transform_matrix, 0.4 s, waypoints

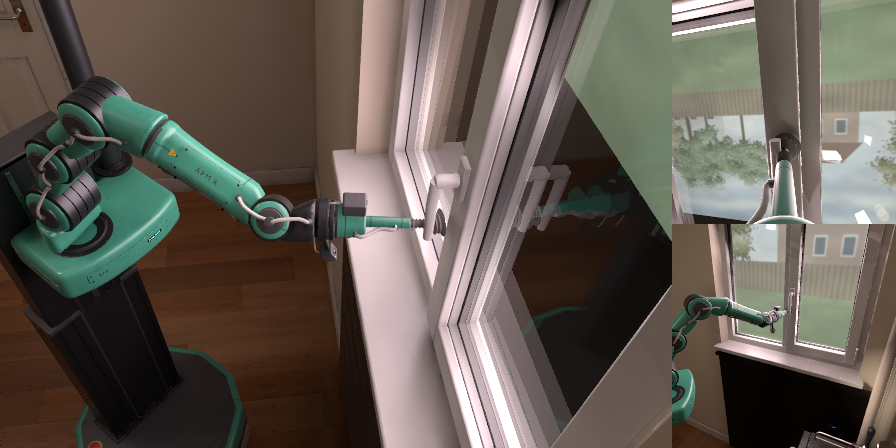R 738 283 1497, 81 59 -1, -59 81 -2, 40. Camera 970 -311 2180, -40 53 -75, 79 61 1
matrix: 0.003 -0.587 0.809 0.738 -0.024 0.809 0.587 0.283 -1.000 -0.021 -0.012 1.497; gripper: 0.040

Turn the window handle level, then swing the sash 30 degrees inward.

matrix: 0.005 -0.595 0.803 0.783 -0.012 0.803 0.595 0.229 -1.000 -0.013 -0.003 1.529
